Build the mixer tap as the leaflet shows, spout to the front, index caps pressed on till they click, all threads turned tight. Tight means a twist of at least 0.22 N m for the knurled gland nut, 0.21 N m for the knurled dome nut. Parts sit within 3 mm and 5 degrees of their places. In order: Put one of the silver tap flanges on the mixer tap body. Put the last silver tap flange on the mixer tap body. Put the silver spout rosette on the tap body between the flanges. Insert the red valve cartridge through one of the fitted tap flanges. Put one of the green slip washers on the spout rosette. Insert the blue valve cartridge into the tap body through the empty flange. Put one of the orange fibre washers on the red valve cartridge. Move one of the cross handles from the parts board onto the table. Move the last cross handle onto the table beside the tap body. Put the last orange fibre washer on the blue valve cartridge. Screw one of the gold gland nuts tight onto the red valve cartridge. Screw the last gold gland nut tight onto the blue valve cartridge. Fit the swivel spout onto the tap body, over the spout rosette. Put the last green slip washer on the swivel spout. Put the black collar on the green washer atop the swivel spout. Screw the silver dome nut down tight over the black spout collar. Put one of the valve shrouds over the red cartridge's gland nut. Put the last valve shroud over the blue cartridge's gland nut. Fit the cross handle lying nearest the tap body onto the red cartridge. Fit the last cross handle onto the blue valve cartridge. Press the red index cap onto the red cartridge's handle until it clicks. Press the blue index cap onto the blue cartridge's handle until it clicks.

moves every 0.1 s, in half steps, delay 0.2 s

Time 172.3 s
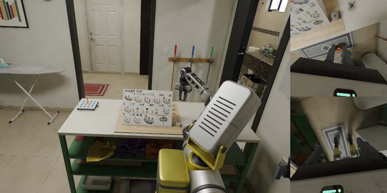C526 R647670376500600500488500401110e616625307 L580657554500600500580500440022e613632494

B473502428
B474502432
L498500501 B475502436
B477501440
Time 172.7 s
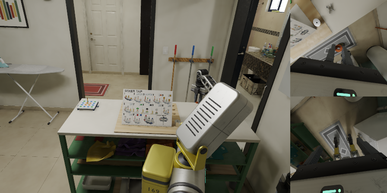C526 R629670356500600500465500406110e585625297 L605657545500600500565500424022e623632480

B479501445
B481501451
R501500502 B484501457
B486501463
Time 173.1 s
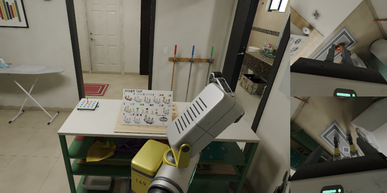C526 R611670343500600500448500415110e559625294 L623657533500600500549500413022e629632467

L500500500 B488500469
L498500501 B491500475
B493500482
R501500502 L500500503 B496500489
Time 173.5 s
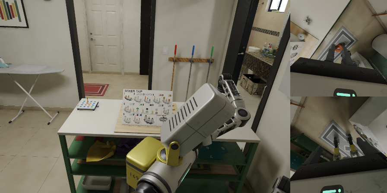C526 R601670338500600500440500420110e545625294 L632657526500600500540500408022e631632460

L500502503
R501500502 B497500501
B492500504
B486500506
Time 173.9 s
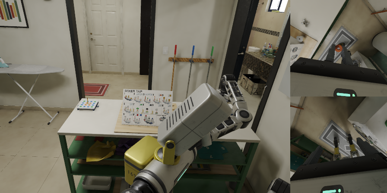C526 R600670337500600500438500421110e542625294 L633657524500600500538500408022e631632459

B480500509
B474500512
B468499514
B463499516
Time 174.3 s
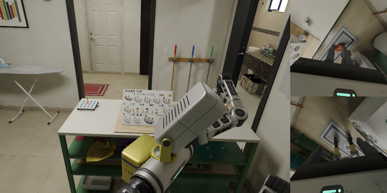C526 R596670343500600500440500420110e539625300 L625657531500600500540500408022e623632467

B458499518
B454500521
L498500501 B450499523
B446499525
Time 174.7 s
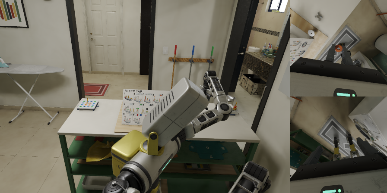C526 R583670359500600500445500417110e529625312 L601657549500600500546500411022e604632483

B441498526
B438498528
B435498529
R500500500 L498500501 B433499530
